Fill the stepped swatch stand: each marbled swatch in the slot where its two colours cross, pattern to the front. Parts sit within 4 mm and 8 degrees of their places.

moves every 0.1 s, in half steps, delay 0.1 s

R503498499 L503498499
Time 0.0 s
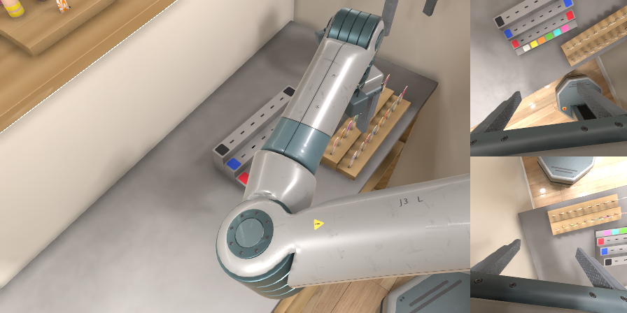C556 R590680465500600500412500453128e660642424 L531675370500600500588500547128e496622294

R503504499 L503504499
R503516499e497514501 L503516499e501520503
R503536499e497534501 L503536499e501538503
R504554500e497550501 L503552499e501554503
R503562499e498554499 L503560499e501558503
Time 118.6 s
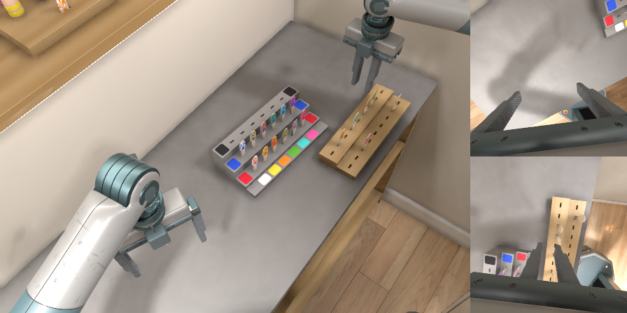C556 R566709440500600500575500434028e639639395 L448692321500600500588500547128e413639245

R613514503500496500500
R589516503
R565518501
R535512500
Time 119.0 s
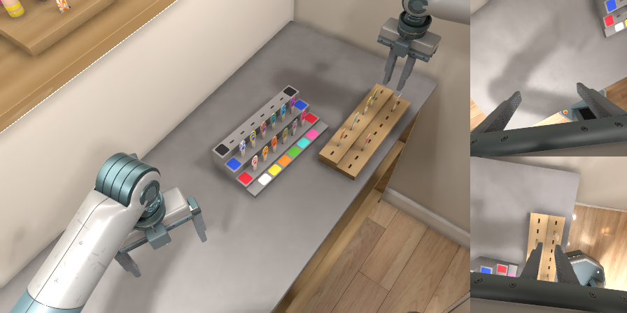C556 R586712441500600500577500436028e655638391 L448692321500600500588500547128e413639245

hold
hold
hold
hold
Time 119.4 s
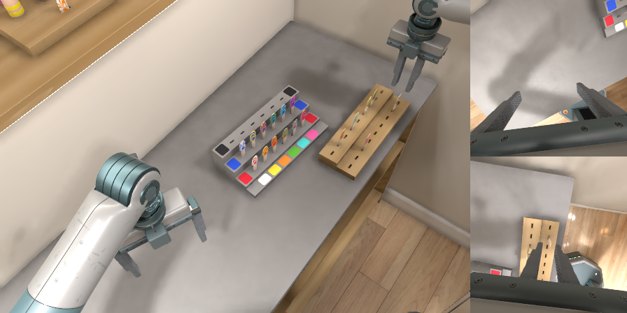C556 R590713442500600500577500436028e658638389 L448692321500600500588500547128e413639245

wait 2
R501528498
R499558497
R500576496e480528495
R501568498
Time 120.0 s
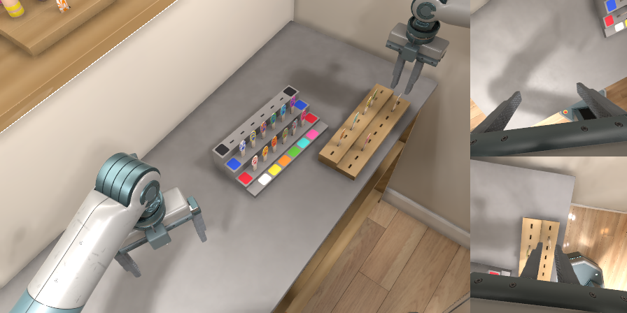C556 R590718442500600500577500436028e657640389 L448692321500600500588500547128e413639245

R503542499
hold
hold
hold
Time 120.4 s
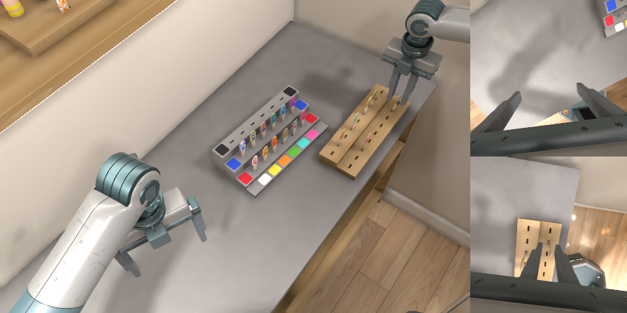C556 R590727442500600500577500436028e655643388 L448692321500600500588500547128e413639245

R501498498500500500472
hold
hold
hold
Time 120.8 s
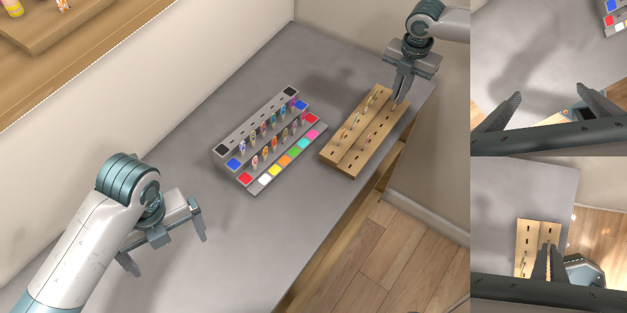C556 R590727442500600500577500436001e655643388 L448692321500600500588500547128e413639245

R499494497
R499476497
R501452498
R501422498
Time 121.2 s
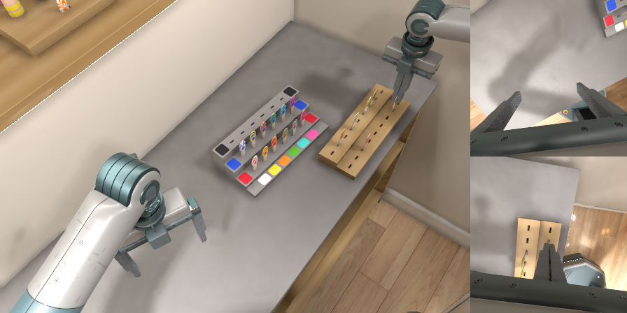C556 R590725441500600500577500436001e655642388 L448692321500600500588500547128e413639245

R499400497
R483396494
R462404487
R430420479
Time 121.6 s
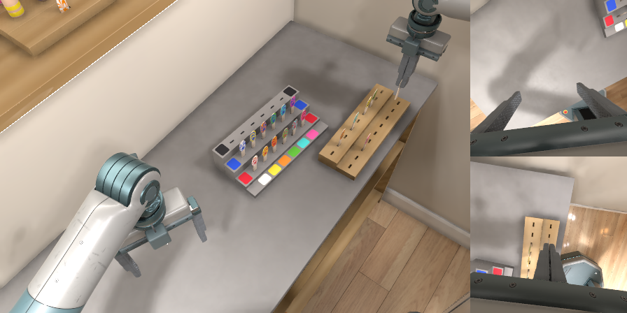C556 R589709441500600500577500436001e658637390 L448692321500600500588500547128e413639245

R405434472
R388450467
R382460464501500498500
R379468463501502498500
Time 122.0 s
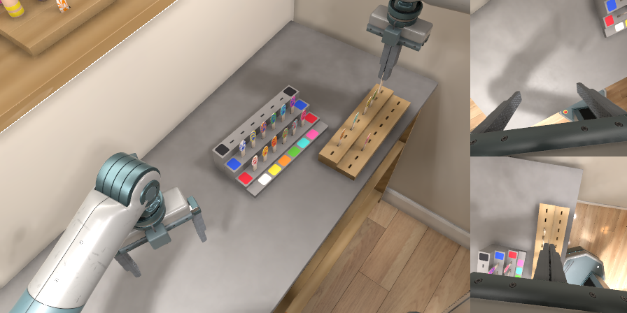C556 R572698437500600500577500436001e649635394 L448692321500600500588500547128e413639245

R377476462503502499500
R376480464503504499500e389500518
R376484464503504497500
R374486463503504497500
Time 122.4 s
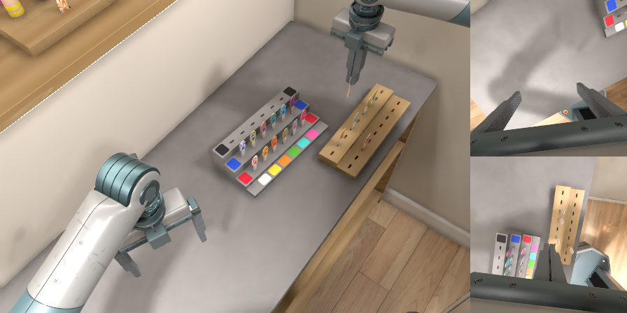C556 R550694430501600501576500435001e631636398 L448692321500600500588500547128e413639245

R375492461503504499500
R375494461503504499500
R377496462503504497500
R375498461503504497500
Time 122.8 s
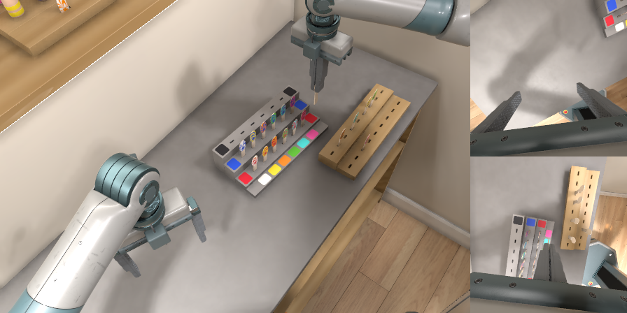C556 R528693424503600502574499433001e610635399 L448692321500600500588500547128e413639245

R376500464505504498500
R376504464504504500500
R376508464504504500500
R378510464503504499500
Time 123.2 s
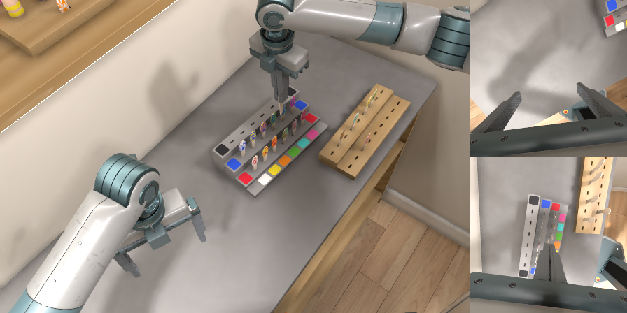C556 R505693418505600504573499431001e587634395 L448692321500600500588500547128e413639245

R380512463503504499500
R388518467
R398524469
R423528476
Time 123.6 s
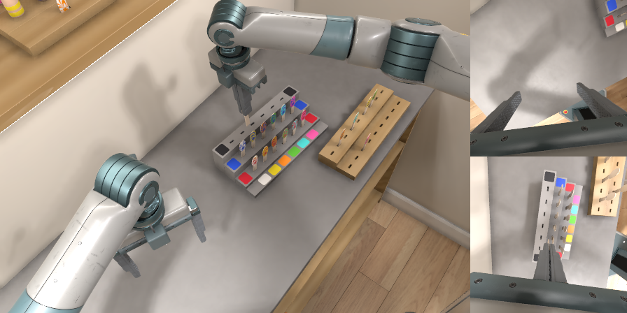C556 R484696412506600505571499430001e564631385 L448692321500600500588500547128e413639245

R448528483502500501500
R477520492
hold
R503502499
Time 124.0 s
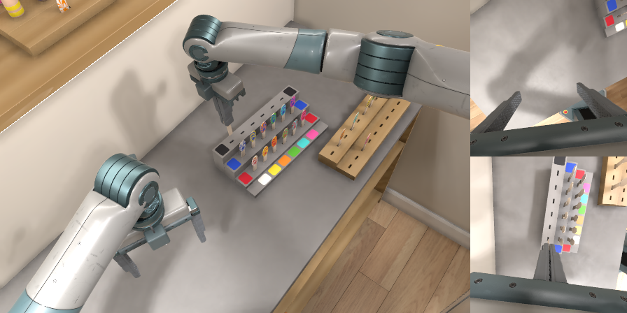C556 R474701409507600505571499429001e551629377 L448692321500600500588500547128e413639245

R503498499502500501500
hold
R503500497
R503516497
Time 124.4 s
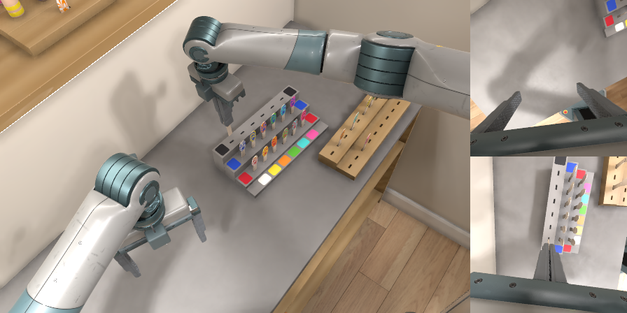C556 R474701409506600506571500429001e551630376 L448692321500600500588500547128e413639245

R505534498
R505542498
R505538498499500502500
R504528500496500505500
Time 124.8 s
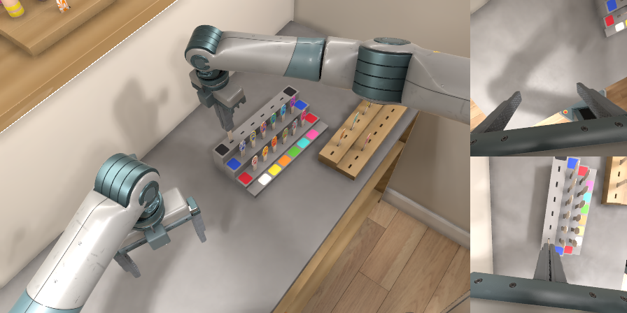C556 R474707409506600506571500429001e550632375 L448692321500600500588500547128e413639245

R506522501494500508500
R507520503491500509500
R508520501491500509500
R506512501
